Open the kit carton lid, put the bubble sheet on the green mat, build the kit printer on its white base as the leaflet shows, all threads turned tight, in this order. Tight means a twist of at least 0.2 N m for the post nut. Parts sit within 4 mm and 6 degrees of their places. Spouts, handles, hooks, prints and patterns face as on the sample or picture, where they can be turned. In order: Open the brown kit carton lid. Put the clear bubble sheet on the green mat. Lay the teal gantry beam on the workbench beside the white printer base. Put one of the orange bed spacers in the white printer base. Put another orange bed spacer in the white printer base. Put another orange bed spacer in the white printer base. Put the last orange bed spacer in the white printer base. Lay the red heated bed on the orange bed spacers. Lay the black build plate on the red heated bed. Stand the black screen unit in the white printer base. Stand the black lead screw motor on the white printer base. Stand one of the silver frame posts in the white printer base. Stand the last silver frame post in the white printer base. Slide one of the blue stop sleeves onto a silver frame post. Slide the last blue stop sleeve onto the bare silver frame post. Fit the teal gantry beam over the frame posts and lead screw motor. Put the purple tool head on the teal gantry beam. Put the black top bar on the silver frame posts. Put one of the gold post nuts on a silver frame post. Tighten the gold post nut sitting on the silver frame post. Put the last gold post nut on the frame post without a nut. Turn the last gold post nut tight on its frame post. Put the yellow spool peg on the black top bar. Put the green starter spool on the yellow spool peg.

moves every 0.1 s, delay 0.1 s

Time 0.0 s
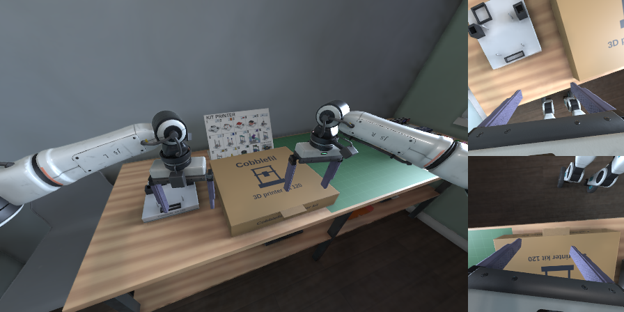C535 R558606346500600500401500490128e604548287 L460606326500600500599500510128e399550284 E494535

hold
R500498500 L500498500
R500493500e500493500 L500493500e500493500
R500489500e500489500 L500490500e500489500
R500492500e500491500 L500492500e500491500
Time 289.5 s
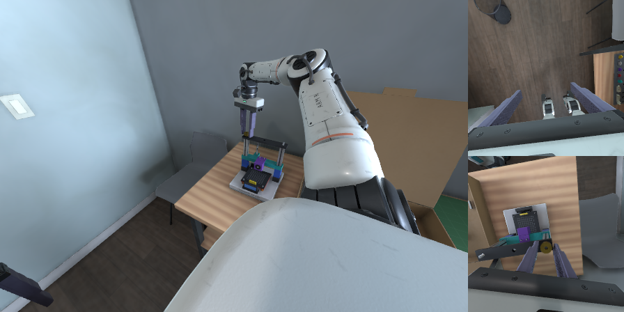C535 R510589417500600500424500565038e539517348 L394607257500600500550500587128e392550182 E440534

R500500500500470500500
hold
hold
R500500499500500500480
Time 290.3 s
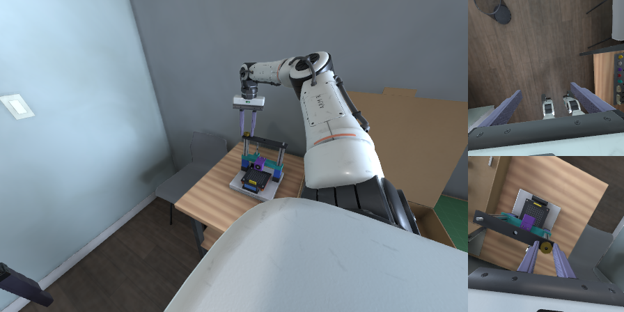C535 R511589417500600500403500523028e540518348 L394607257500600500550500587128e392550182 E440534

hold
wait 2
R500500500500522500500
R500500500500545500500
R500500500500552500500
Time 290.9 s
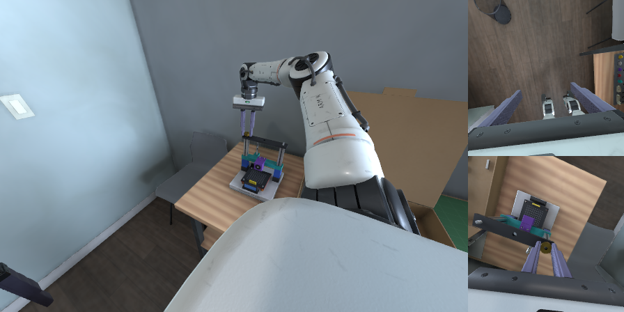C535 R510589417500600500407500536027e540518348 L394607257500600500550500587128e392550182 E440534

R500500500500552500500
R500500500500552500500
R500500500500553500500
R501500500500553500500
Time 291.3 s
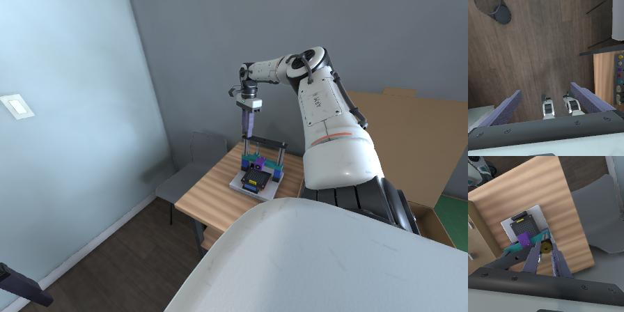C535 R510589417500600500461500592027e538516347 L394607257500600500550500587128e392550182 E440534

R501500500500552500500
R500500500500552500500
R500500500500553500500
R500500500500553500500
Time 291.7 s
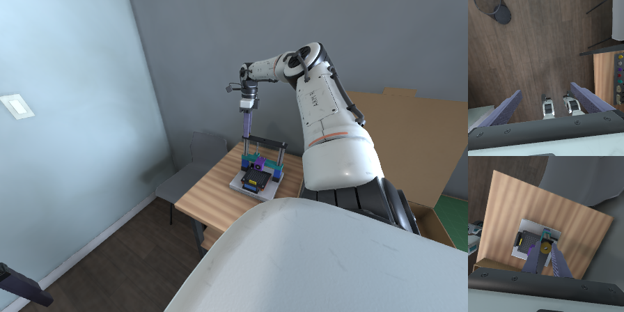C535 R510589417500600500539500592027e536514347 L394607257500600500550500587128e392550182 E440534

R500500500500552500500
R500500500500552500500
R500500500500553499500
R500500500500553499500
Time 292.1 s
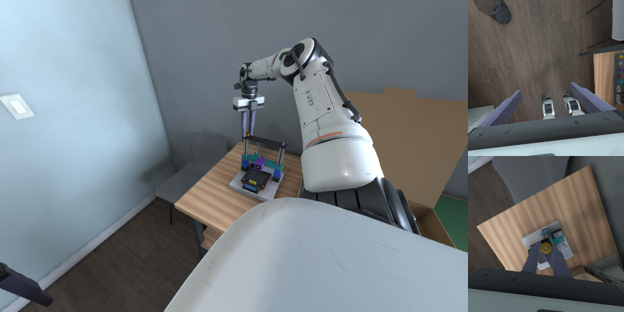C535 R511589417500600500594500535027e534512346 L394607257500600500550500587128e392550182 E440534

R500500500500552500500
R500500500500552500500
R500500500500552500500
R500500500500553500500
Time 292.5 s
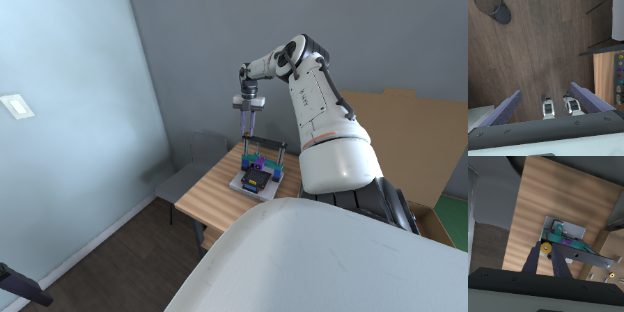C535 R510590417500600500590500457027e530511346 L394607257500600500550500587128e392550182 E440534

R500500500500553500500
R500500500500552500500
R500500500500552500500
R500500500500552500500
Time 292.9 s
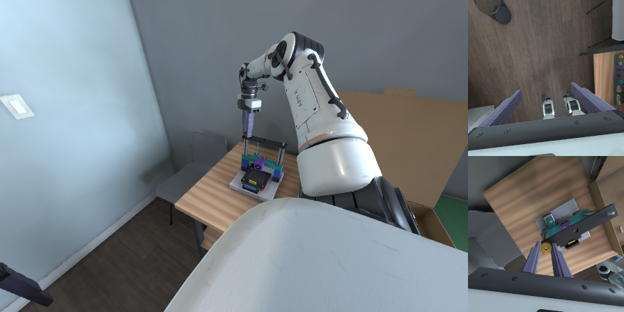C535 R511590417500600500531500405027e527509345 L394607257500600500550500587128e392550182 E440534

R500500500500553500500e486498498
R500500500500553500500
R500500500500548500511
R500500500500530499500
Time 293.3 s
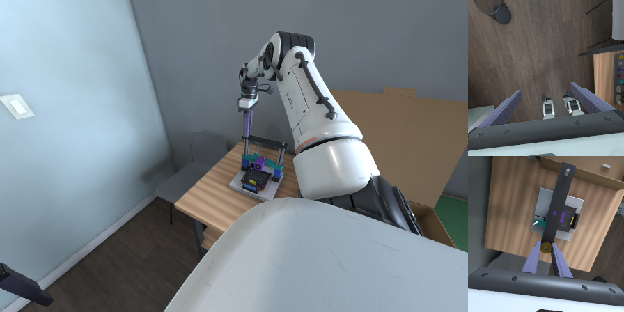C535 R511589417500600500445500417027e521508344 L394606257500600500550500587128e392550182 E440534

hold
R500500500500501500500
hold
hold
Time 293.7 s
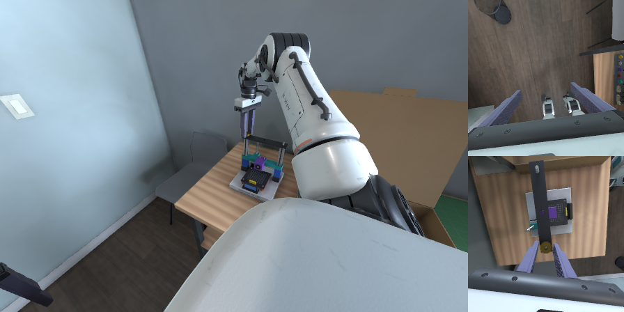C535 R511589417500600500431500428038e521508344 L394606257500600500550500587128e392550182 E440534

hold
hold
R500500500500478500500
R500500500500456500500
R501500500500449500500
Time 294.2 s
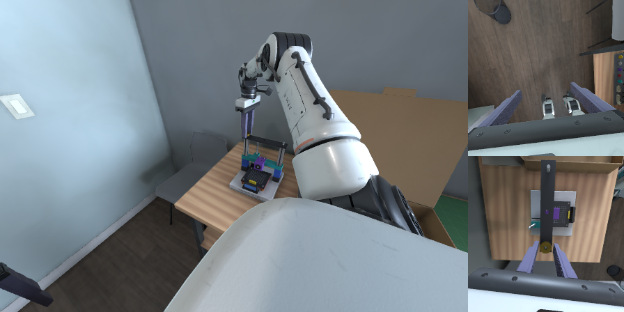C535 R511589417500600500450500413038e521508344 L394606257500600500550500587128e392550182 E440534

R500500500500448500500
R500500500500448500500
R500500500500448500500
R500500500500448500500
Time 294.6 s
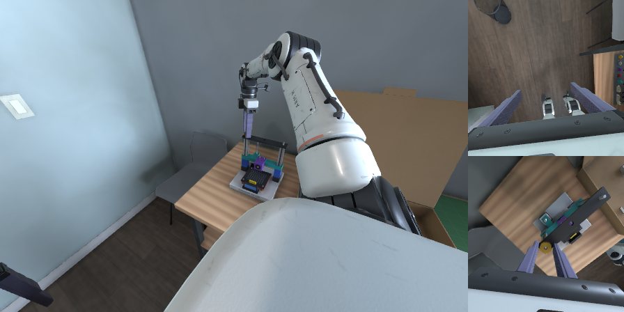C535 R511589417500600500527500404038e526509345 L394606257500600500550500587128e392550182 E440534

R500500500500448500500
R500500500500448500500
R500500500500448500500
R500500500500448500500
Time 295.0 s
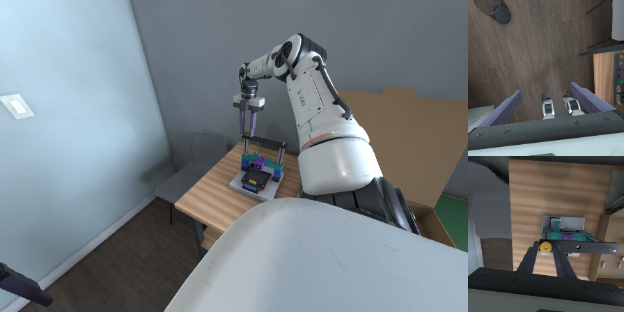C535 R510589417500600500588500452038e530510346 L394606257500600500550500587128e392550182 E440534

R500500500500448500500
R500500500500448500500
R500500500500448500500
R500500500500448500500
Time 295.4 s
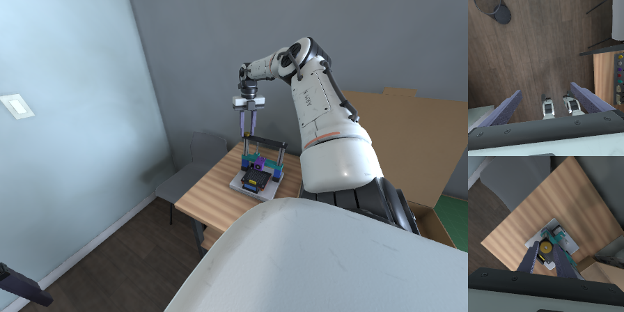C535 R511589417500600500595500530038e533512346 L394606257500600500550500587128e392550182 E440534

R500500500500452500500
R500500500500470500500
hold
hold
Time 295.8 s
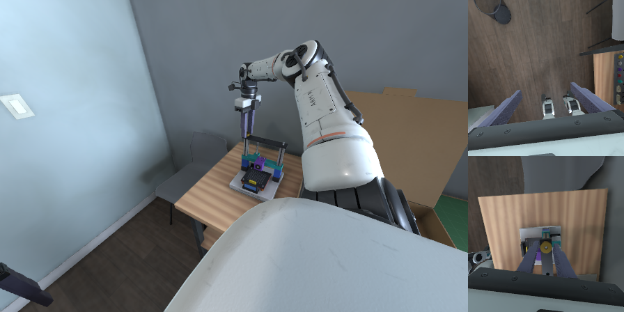C535 R511589417500600500564500576038e535513347 L394606257500600500550500587128e392550182 E440534

R500500500500500500480
hold
hold
hold
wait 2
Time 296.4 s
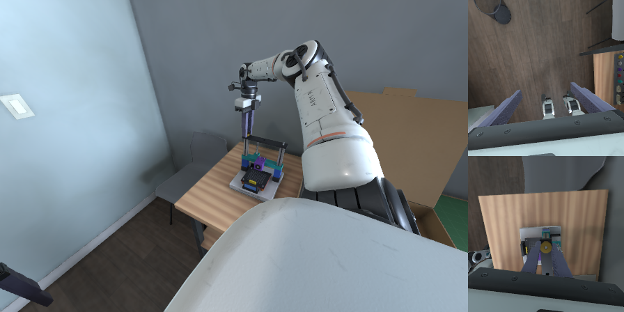C535 R511589417500600500564500577027e535513347 L394606257500600500550500587128e392550182 E440534

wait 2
R500500500500522500500
R500500500500545500500
R500500500500552500500
R500500500500552500500
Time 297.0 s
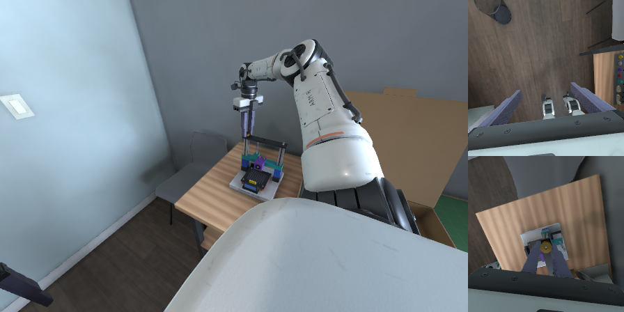C535 R511589417500600500586500551027e534513347 L394606257500600500550500587128e392550182 E440534

R500500500500552500500
R500500500501552500500
R500500500501552500500
R500500501500552500500
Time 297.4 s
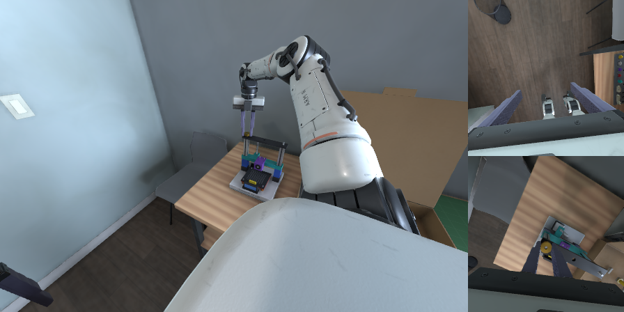C535 R511589417500600500597500474027e532511346 L394606257500600500550500587128e392550182 E440534

R500500501500552500500
R500500500500552499500e488495498
R500500500500552499500
R500500500500552499500
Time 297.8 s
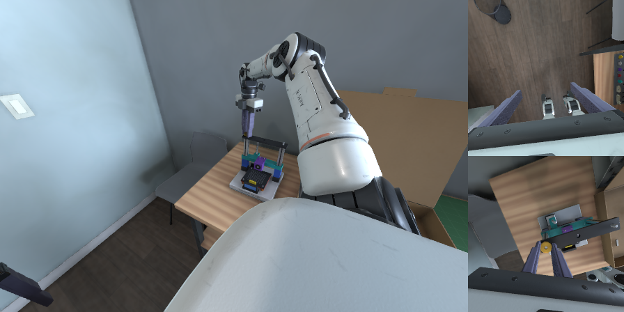C535 R510590417500600500540500408027e526509345 L394607257500600500550500587128e392550182 E440534

R501500500500552500500
R501500500500552500500
R501500500500552499500
R501500500500549499511
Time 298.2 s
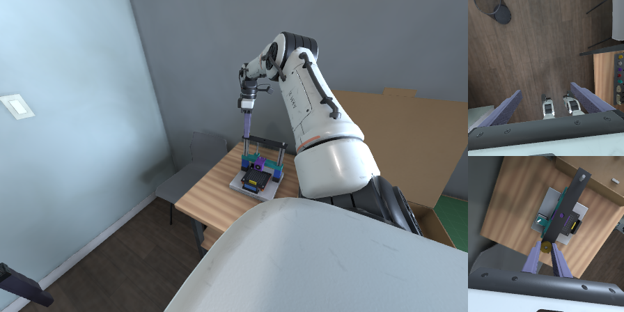C535 R510590417500600500472500404027e524509345 L394607257500600500550500587128e392550182 E440534

R501500499500531500500
R500500500500490500500
hold
hold
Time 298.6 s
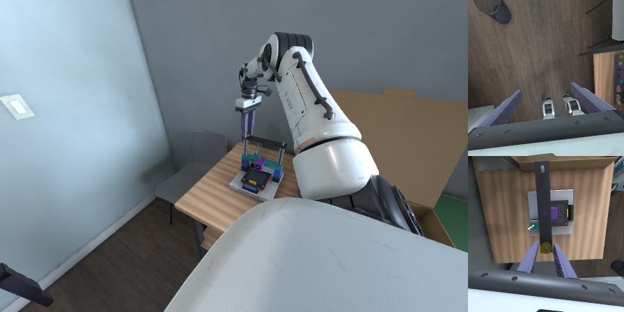C535 R511590418500600500446500416038e522509345 L394607257500600500550500587128e392550183 E440534

hold
hold
R499500500500489500500
R499500500500476500500
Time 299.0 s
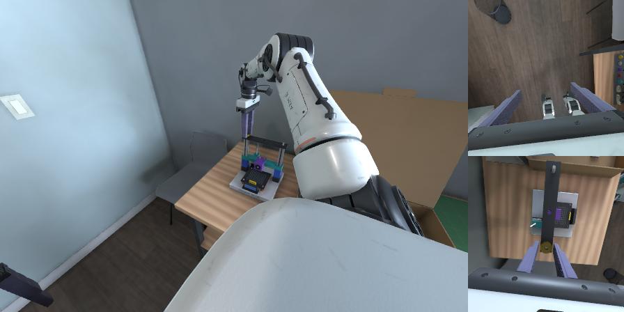C535 R510590418500600500452500412038e523509345 L394607257500600500550500587128e392550182 E440534

R500499500500463500500
R500500499500453500500
R500500500500449500500
R500500500500448500500
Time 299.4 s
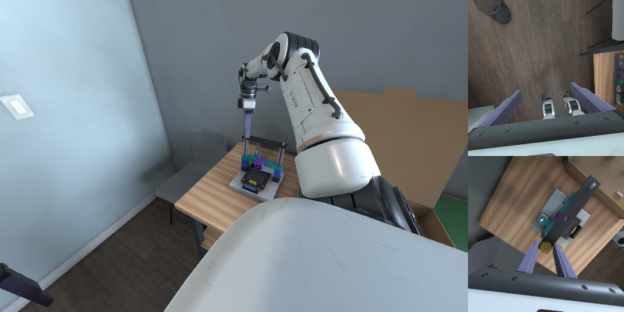C535 R510590417500600500517500401038e526509345 L394607257500600500550500587128e392550182 E440534

R500500500500448500500
R500500500500448500500
R500500500500448500500
R500500500500448500500
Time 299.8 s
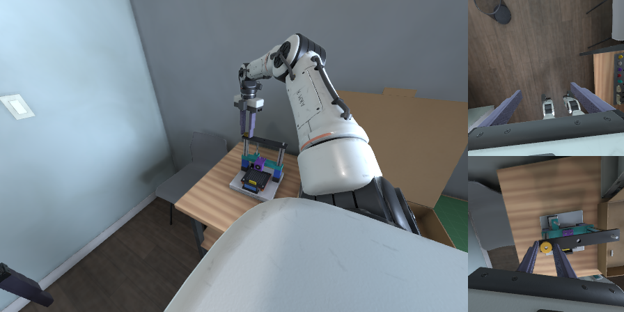C535 R510590417500600500576500436038e529510346 L394607257500600500550500587128e392550182 E440534

R501500500500448500500
R500500501500448500500
R500500500500448500500
R500500500500448500500
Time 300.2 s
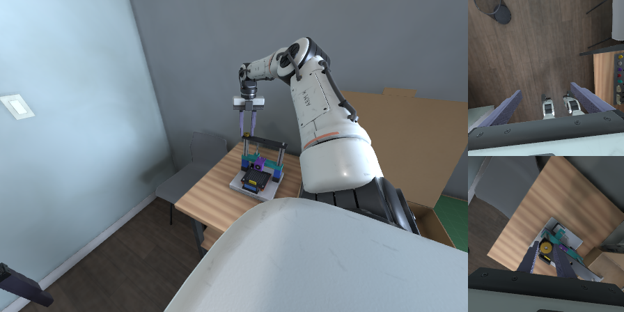C535 R510590417500600500598500520038e533512346 L394607257500600500550500587128e392550182 E440534

R500500500500448500500
R500500500500448500500
R500500500500448500500
R500500500500448500500
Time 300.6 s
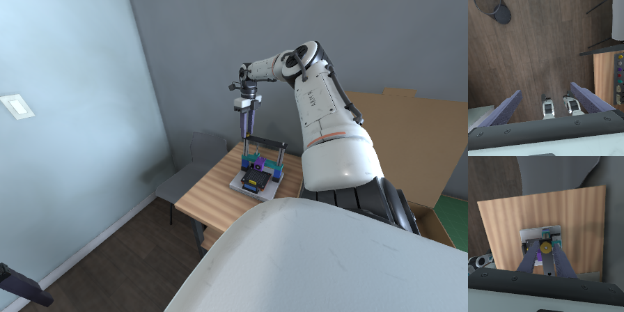C535 R510590417500600500562500578038e535514347 L394607257500600500550500587128e392550182 E440534

R500500500500448500500
R500500500500452500500
R500500500500470500500
hold
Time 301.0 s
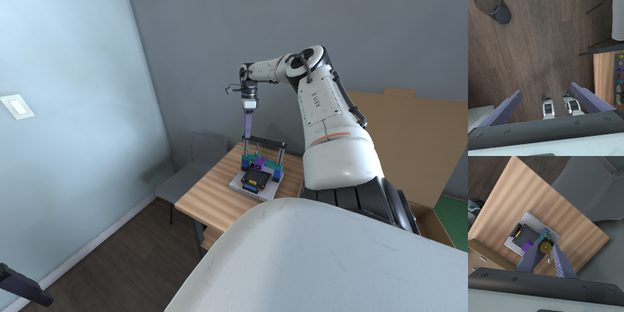C535 R510590417500600501491499600038e538516347 L394607257500600500550500587128e392550182 E440534

hold
R500500500500500500480
hold
hold
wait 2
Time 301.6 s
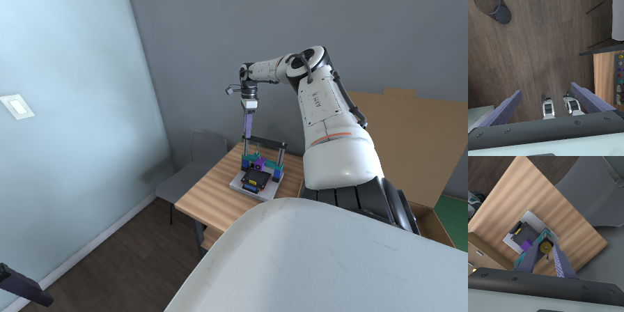C535 R510590417500600501490499600030e538516347 L394607257500600500550500587128e392550182 E440534

hold
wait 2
R500500500500523500500
R500500500500545500500
R500500500500553500500
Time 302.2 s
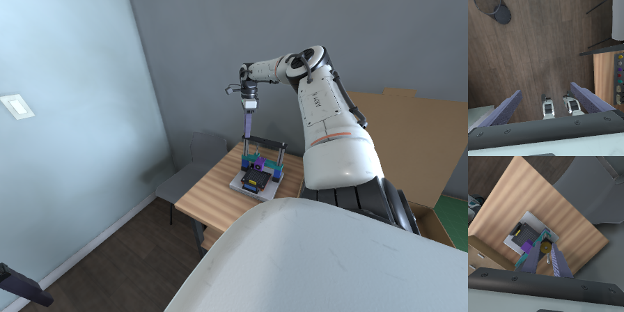C535 R510590417500600501503499600029e538515347 L394607257500600500550500587128e392550182 E440534

R500500500500551500500
R500500500500538500500
R500500500500525500500
R500500500500496500500
